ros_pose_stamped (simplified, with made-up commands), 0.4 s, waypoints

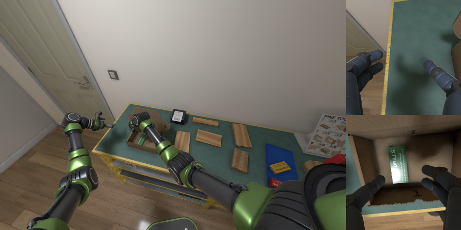R 681 139 106, 16 -8 -98, -42 -91 1, 59, tips 0 -39 145, 12 38 147, -12 37 146. L 765 362 169, 70 -17 -69, -43 -88 -21, 65, tips 0 42 145, 12 -41 146, -12 -41 147. Base. Camera 117 -9 840, 70 -11 -71, -15 -99 0
right_pose: {position: {x: 0.6807, y: 0.1392, z: 0.1056}, orientation: {x: 0.973, y: -0.214, z: 0.085, w: 0.022}}
right_gripper: {position: 0.0588}
right_thumb: {thumb_x: 0.0000, thumb_y: -0.0387, thumb_z: 0.1451}
right_index: {index_x: 0.0115, index_y: 0.0375, index_z: 0.1466}
right_middle: {middle_x: -0.0115, middle_y: 0.0370, middle_z: 0.1463}
left_pose: {position: {x: 0.7655, y: 0.3618, z: 0.1688}, orientation: {x: -0.886, y: 0.247, z: -0.393, w: 0.011}}
left_gripper: {position: 0.0654}
left_thumb: {thumb_x: 0.0000, thumb_y: 0.0418, thumb_z: 0.1453}
left_index: {index_x: 0.0115, index_y: -0.0406, index_z: 0.1465}
left_middle: {middle_x: -0.0115, middle_y: -0.0407, middle_z: 0.1468}
base: {forward: 0.0000, left: 0.0000, turn_left: 0.000}

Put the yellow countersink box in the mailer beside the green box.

right_pose: {position: {x: 0.6012, y: 0.0072, z: 0.1441}, orientation: {x: 0.950, y: -0.295, z: 0.094, w: 0.031}}
right_gripper: {position: 0.0667}
right_thumb: {thumb_x: 0.0000, thumb_y: -0.0425, thumb_z: 0.1450}
right_index: {index_x: 0.0115, index_y: 0.0416, index_z: 0.1465}
right_middle: {middle_x: -0.0115, middle_y: 0.0411, middle_z: 0.1462}
left_pose: {position: {x: 0.7647, y: 0.3610, z: 0.1696}, orientation: {x: -0.885, y: 0.247, z: -0.393, w: 0.012}}
left_gripper: {position: 0.0657}
left_thumb: {thumb_x: 0.0000, thumb_y: 0.0416, thumb_z: 0.1453}
left_index: {index_x: 0.0115, index_y: -0.0413, index_z: 0.1465}
left_middle: {middle_x: -0.0115, middle_y: -0.0410, middle_z: 0.1469}
base: {forward: 0.0000, left: 0.0002, turn_left: 0.000}
